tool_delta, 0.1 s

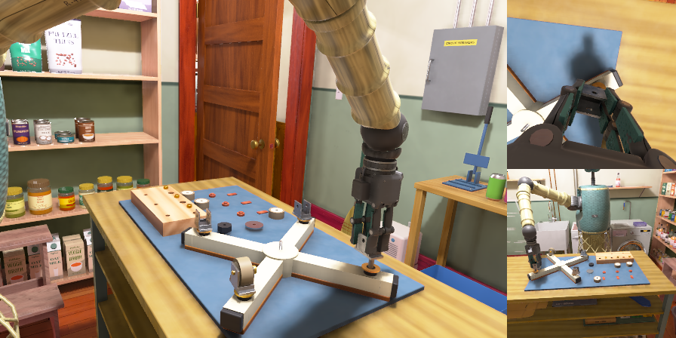R 259 322 719, 1 100 0, 38 0 -93, 35. Base. Camera 449, 1 25 97, 100 -5 0

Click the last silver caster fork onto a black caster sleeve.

R500501518500500500465
